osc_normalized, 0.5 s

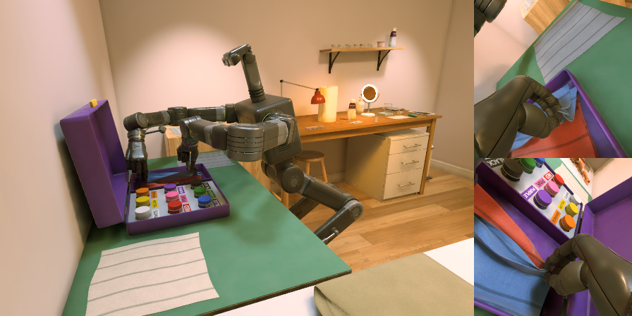R 600 70 50, 8 0 -100, 0 100 0, 0, tips 16 37 124, 25 52 126, 4 49 124, -11 42 56, -22 41 51. L 410 66 51, 9 0 -100, 0 100 0, 0, tips 15 -38 123, 23 -53 125, 5 -52 124, -10 -43 56, -22 -42 51. Base. Camera 545 1149 440, -28 -91 -31, -95 31 -4

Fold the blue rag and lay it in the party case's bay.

[-0.004, 0.205, -0.084, 0.000, 0.000, 0.000, 1.00, 0.000, 0.000, 0.000, 0.000, 0.000, 0.000, 0.000, 0.000, 0.000, 0.000, 0.000, 0.000, 0.000, 0.000, 0.000, -0.001, 0.201, -0.086, 0.000, 0.000, 0.000, 1.00, 0.000, 0.000, 0.000, 0.000, 0.000, 0.000, 0.000, 0.000, 0.000, 0.000, 0.000, 0.000, 0.000, 0.000, 0.000, 0.000, 0.000, 0.000]
